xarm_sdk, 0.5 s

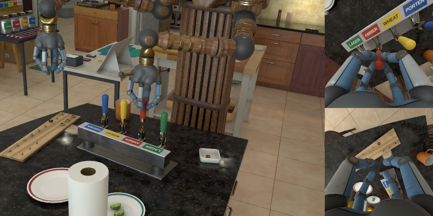R 783 -471 303, 0 0 -100, -31 95 0, 41, tips 0 -31 179, 30 0 179, 0 30 178, -31 0 179. L 797 28 253, 0 0 -100, 21 -98 0, 22, tips 0 22 178, 21 1 179, 1 -20 178, -21 0 179. Base. Camera 2074 653 860, -85 -36 -40, -42 90 8
right.set_servo_cartesian([783.1, -471.2, 302.5, -179.9, -0.3, -161.9])
right.set_gripper_position(180)
right.move_thumb(0.0, -30.6, 178.6)
right.move_index(30.4, -0.1, 178.6)
right.move_middle(0.3, 30.4, 178.4)
right.move_ring(-31.1, 0.4, 178.8)
left.set_servo_cartesian([797.3, 27.8, 252.6, -179.9, -0.1, 12.1])
left.set_gripper_position(96)
left.move_thumb(0.0, 21.9, 178.4)
left.move_index(21.2, 1.0, 178.9)
left.move_middle(0.5, -19.8, 178.1)
left.move_ring(-21.1, 0.2, 178.5)
base.move(0.0, 0.0, 0.0)

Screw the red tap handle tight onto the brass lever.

right.set_servo_cartesian([783.0, -471.3, 302.5, -179.9, -0.3, -161.9])
right.move_index(30.5, 0.0, 178.7)
right.move_middle(0.9, 30.1, 178.1)
right.move_ring(-31.7, 0.8, 178.2)
left.set_servo_cartesian([797.7, 27.8, 233.8, -179.9, -0.1, 12.1])
left.set_gripper_position(32)
left.move_thumb(-1.0, 11.9, 173.4)
left.move_index(11.2, 3.0, 173.9)
left.move_middle(-0.5, -6.8, 171.1)
left.move_ring(-12.1, 0.2, 174.3)
